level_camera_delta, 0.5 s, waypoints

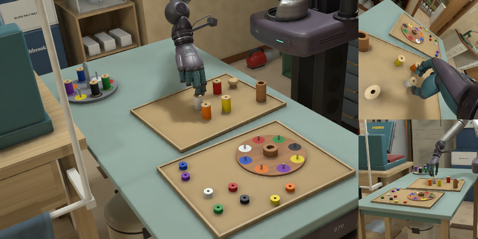R -6 640 1267, 0 100 0, 24 0 -97, 36, tips 14 21 124, 24 72 126, 6 72 126, -10 40 66, -21 39 59. Base. Camera 1501, -5 51 86, 100 10 0

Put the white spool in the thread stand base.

R500526501500500500490t501504501i500494500m500494500r500500500l501500500 B500500500
